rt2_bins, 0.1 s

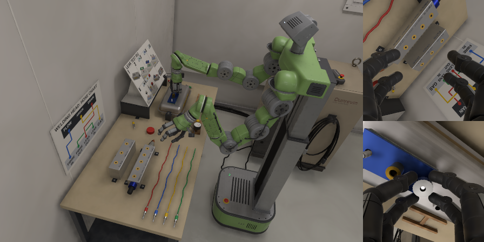R 659 -171 129, 0 0 -100, 54 -84 0, 14, tips 18 -15 147, 18 15 146, -18 15 147, -18 -15 147. L 561 395 251, 60 24 -76, 51 62 60, 64, tips 18 40 147, 18 -40 147, -18 -39 146, -18 39 146. Base. Camera 345 1250 1136, 13 -74 -66, -97 -23 7

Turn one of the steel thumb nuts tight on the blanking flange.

0 128 128 128 128 128 128 228 128 130 128 128 127 128 128 126 128 128 129 128 128 128 128 128 128 128 125 128 128 128 128 128 128 128 128 128 128 128 128 128 128 128
